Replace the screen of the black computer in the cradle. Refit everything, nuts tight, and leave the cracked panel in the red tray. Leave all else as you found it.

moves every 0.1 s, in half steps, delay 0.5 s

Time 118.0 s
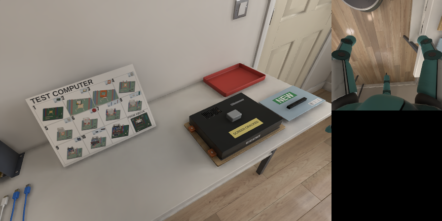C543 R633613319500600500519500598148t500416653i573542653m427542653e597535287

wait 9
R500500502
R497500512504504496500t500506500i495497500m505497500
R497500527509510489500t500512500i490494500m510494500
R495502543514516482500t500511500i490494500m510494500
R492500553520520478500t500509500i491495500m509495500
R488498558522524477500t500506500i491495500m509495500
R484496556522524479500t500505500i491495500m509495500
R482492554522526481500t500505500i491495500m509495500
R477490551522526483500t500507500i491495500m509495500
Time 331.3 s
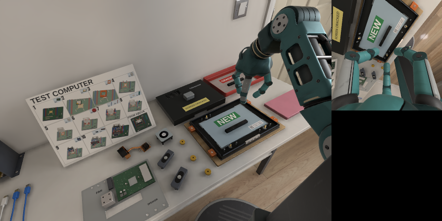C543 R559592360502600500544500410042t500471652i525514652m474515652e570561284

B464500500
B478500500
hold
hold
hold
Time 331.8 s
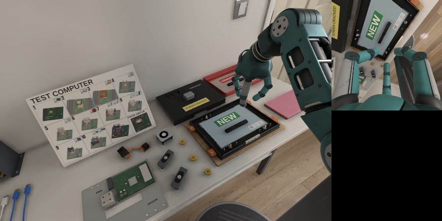C543 R558593357501600500544499410042t500471652i525514652m474515652e567561277

hold
hold
hold
hold
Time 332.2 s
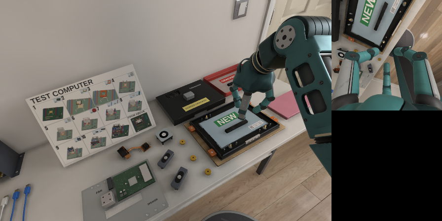C543 R552591341502600501544500410042t500471652i525514652m474515652e563561267

hold
R499504506t500499500i501501500
R483506494500492500500t500493500i506504500m495503500
R459510481500484500500t500488500i511506500m490506500
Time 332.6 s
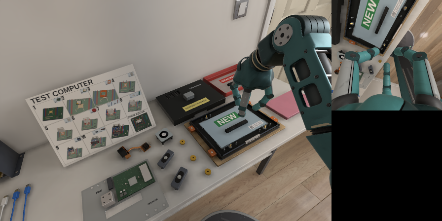C543 R553592344502600500544499410042t500471652i525514652m474515652e564561268

R435516471500474500500t500484500i514508500m486508500
R417522467500466500500t500483500i515509500m484509500
R409526466500464502500t500484500i515509500m485509500
R407526465500462502500t500489500
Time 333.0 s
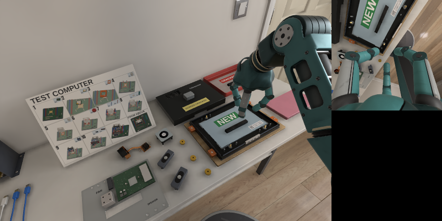C543 R553592344502600500544500410042t500471652i525514652m474515652e564561267

R407526465500462502500
R408524463500462502500
R406524463500464502500
R406526463498462502500
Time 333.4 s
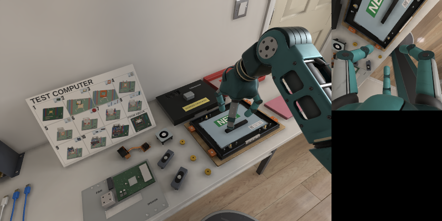C543 R540596339502600501559499419075t500453652i539523652m461522653e567561265

R405526465497462503500
R407526465499462504500
R405524465499462504500
R405524465500462502500
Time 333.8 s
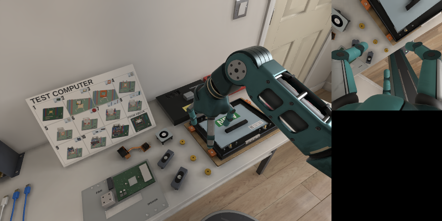C543 R521601331502600501578499438097t500443652i549528652m451528653e570561267

R405524465500464502500
R406526463498464502500
R407526465498462502500
R407524465500462502500
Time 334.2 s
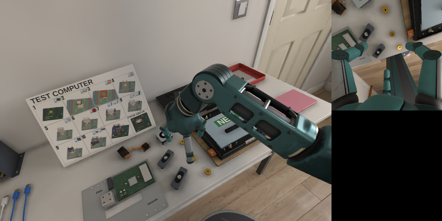C543 R504606324502600501591499458097t500443652i549528652m451528653e567562275

R407524465500462502500
R408524463498462502500
R408524463498462502500
R407526465499464504500
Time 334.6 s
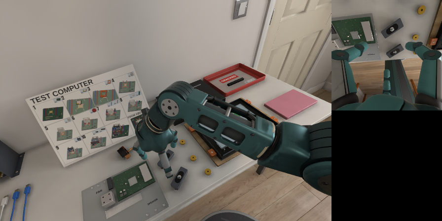C543 R482612316501600501599499488097t500443652i549528652m451528653e556562282

R413530467499466504500
R421536470500468502500
R447540480500478502500
R475542491500490502500
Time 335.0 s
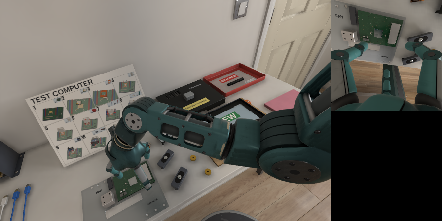C543 R462618308501600500599499516097t500443652i549528652m451528653e541559287

R497530497
hold
hold
hold
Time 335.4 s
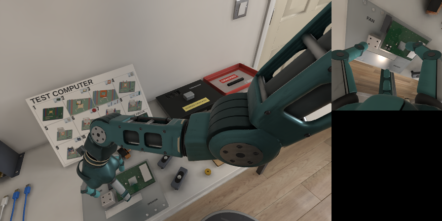C543 R444625301500600500592500540097t500443652i549528652m451528653e521550290

hold
hold
R498512498t500505500i495497500m504498500
R499522496
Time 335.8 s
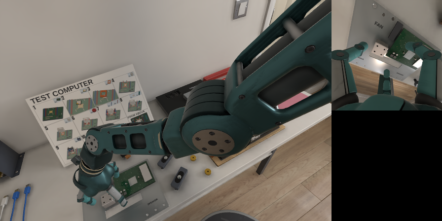C543 R440630299500600500590500544098t500443652i549528652m451528653e515546291

R499526496t500505500m504498500
R500524498t500505500i496497500m504498500
R500514500t500505500i496497500m504498500
Rt500505500i496497500m504498500
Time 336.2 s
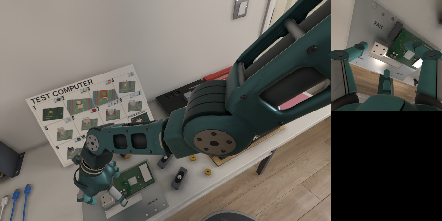C543 R441630300500600500590500544098t500443652i549528652m451528653e515546291

Rt500505500i496498500m504498500
Rt500505500i496498500m504497500
Rt500505500i496498500m504497500
Rt500499500i496498500m504497500
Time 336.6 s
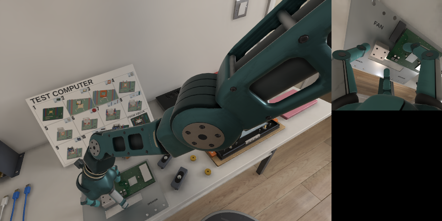C543 R441635299500600500590500544086t500449653i544526652m455526653e511543292

Rt500499500i496498500m504497500
Ri496498500m505497500
Ri496498500m505497500
Ri496498500m505497500
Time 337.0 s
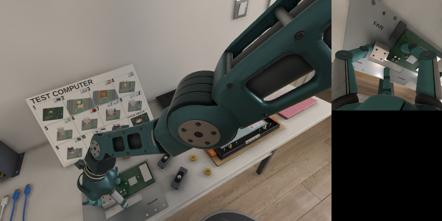C543 R440636299500600500590500544075t500454653i539523652m460523653e510543292

Ri496498500m505497500
Ri496498500m505497500
Ri496498500m505497500
Ri496498500m505497500
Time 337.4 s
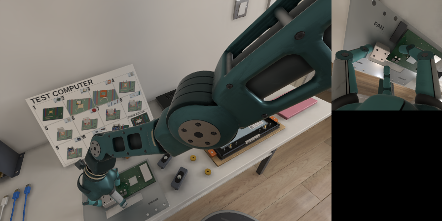C543 R441636299500600500590500544068t500454653i535520652m465520653e510543292

Ri496498500m505497500
Ri496498500m505497500
Ri496498500m505497500
Ri496498500m505497500
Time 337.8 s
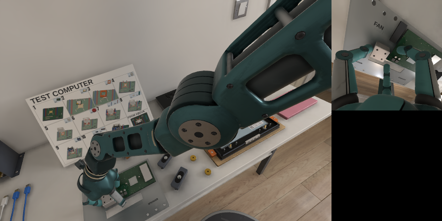C543 R441636299500600500590500544060t500454653i531518652m471517653e510543292

Ri496498500m505497500
Ri496498500m505497500
R500500500i496498500m505497500
Ri496498500m505497500
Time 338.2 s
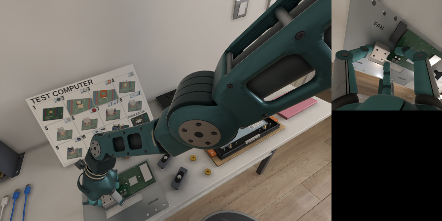C543 R441636299500600500590500544053t500454653i527515652m476514653e510543292

Ri496498500m505497500
Ri496498500m505497500
Ri496498500m505497500
Ri496497500m505497499
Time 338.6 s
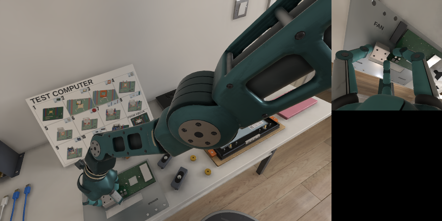C543 R441636299500600500590500544044t500454653i522512652m482510653e510543292

Ri496497500m506497499
Ri496497500m506496499
Ri495497500
Ri495497500
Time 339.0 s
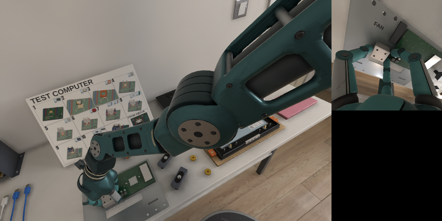C543 R441636299500600500590500544037t500454653i518510652m487507653e510542292

Ri495497500
Ri495497500
Rt500507499i491495495m510494494
Rt500524493i475485479m528484477
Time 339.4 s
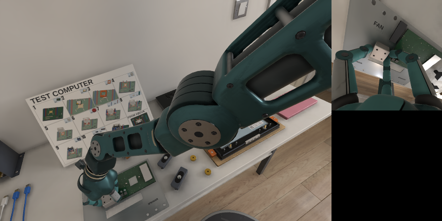C543 R441636299500600500590500544030t500454653i512507653m492505654e510543292

R500498500t500538486i463479460m540477458
R500486500t500542482i461477454m542476450
R500474500i460477454m543475450
R500468500i461477455
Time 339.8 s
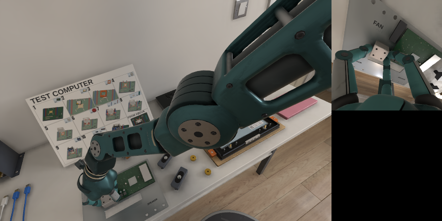C543 R441636299500600500590500544026t500453653i508505653m493504654e510542292

R500468500500500498500
R500478500
hold
hold
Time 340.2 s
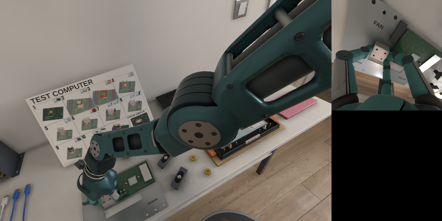C543 R440635299500600500590500544020t500457652i505503651m495503653e511543292

hold
R500472502
R507450504
R535448520
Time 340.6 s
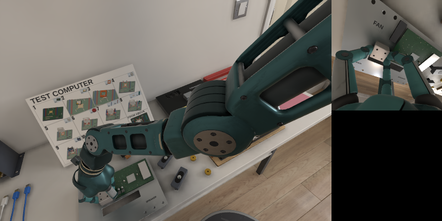C543 R440630299500600500590500544020t500457651i505503651m495503653e515546291

R565462539
R585478553
R591490559
R593498559503500497500
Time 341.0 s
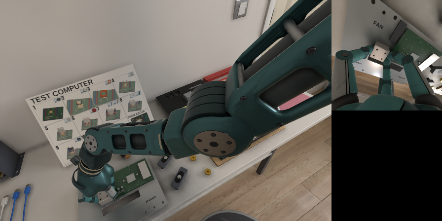C543 R440630299500600499590500544020t500457651i505503651m495503653e516547291

R593498559
R591498559
R593500559
R593500559
